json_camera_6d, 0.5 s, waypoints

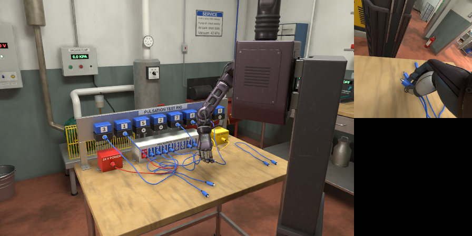R 147 184 1136, 18 92 35, -16 38 -91, 8, tips 14 26 106, 19 47 107, 3 46 106, -10 42 102, -23 41 92. Base. Camera 1414, 0 -96 -28
{"arm": {"position": [0.147, 0.184, 1.136], "rotation": [0.970, -0.107, -0.219, -0.164, 0.382, -0.910], "gripper": 0.008, "thumb": [0.014, 0.026, 0.106], "index": [0.019, 0.047, 0.107], "middle": [0.003, 0.046, 0.106], "ring": [-0.010, 0.042, 0.102], "little": [-0.023, 0.041, 0.092]}, "base": [0.000, 0.000, 0.000]}

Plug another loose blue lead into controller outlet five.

{"arm": {"position": [0.130, 0.121, 1.148], "rotation": [0.890, -0.267, 0.369, 0.455, 0.542, -0.707], "gripper": 0.000, "thumb": [0.015, 0.050, 0.097], "index": [0.017, 0.035, 0.102], "middle": [0.004, 0.039, 0.103], "ring": [-0.010, 0.039, 0.101], "little": [-0.023, 0.040, 0.091]}, "base": [0.000, 0.000, 0.000]}
